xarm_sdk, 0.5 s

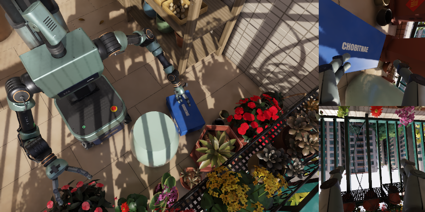R 573 -250 659, 92 14 -37, -15 99 1, 126, tips 0 -75 146, 12 74 147, -12 74 147. L 395 571 225, 67 1 -74, 74 2 67, 100, tips 0 59 146, 12 -57 147, -12 -58 146. Camera 827 -22 1633, -33 27 -90, 59 81 3
right.set_servo_cartesian([573.0, -250.0, 658.9, 178.6, 68.1, -172.9])
right.set_gripper_position(850)
right.move_thumb(0.0, -74.9, 145.6)
right.move_index(11.5, 73.7, 146.7)
right.move_middle(-11.5, 73.7, 146.7)
left.set_servo_cartesian([394.6, 571.2, 225.4, 137.8, 0.2, 91.2])
left.set_gripper_position(674)
left.move_thumb(0.0, 59.4, 145.8)
left.move_index(11.5, -57.4, 146.6)
left.move_middle(-11.5, -58.0, 146.4)

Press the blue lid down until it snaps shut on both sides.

right.set_servo_cartesian([573.2, -250.1, 658.7, 178.7, 68.1, -172.8])
right.move_index(11.5, 73.6, 146.8)
right.move_middle(-11.5, 73.6, 146.8)
left.set_servo_cartesian([411.6, 582.0, 215.7, 160.1, -0.1, 79.8])
left.set_gripper_position(679)
left.move_thumb(0.0, 59.5, 145.7)
left.move_index(11.5, -57.7, 146.6)
left.move_middle(-11.5, -57.8, 146.6)
